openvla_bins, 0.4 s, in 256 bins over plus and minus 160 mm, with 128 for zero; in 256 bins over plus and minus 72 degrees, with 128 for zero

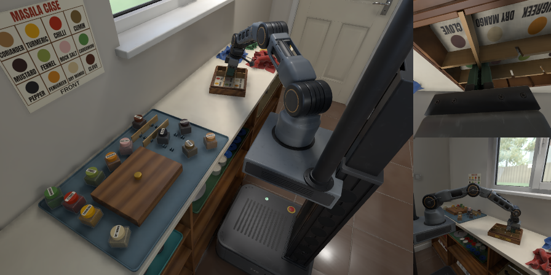R 137 -373 1362, -19 69 70, -17 68 -72, 3. Base. Camera 703, 2 -72 -69

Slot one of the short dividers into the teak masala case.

128 128 128 128 128 128 38 128 128 128
